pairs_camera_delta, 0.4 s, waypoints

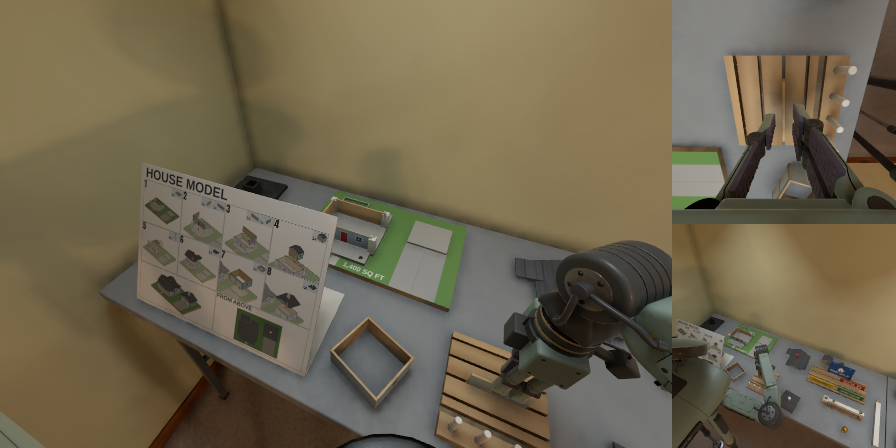R 269 237 445, 0 74 67, -42 60 -68, 22. Base. Camera 1317, 0 -74 -67

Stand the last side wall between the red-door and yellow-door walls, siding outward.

position x=+0 y=+27 z=+25 rotation rx=+0.3 ry=+0.0 rz=+0.0 grip=-22 | base forward=+0 left=+0 turn_left=+0.0
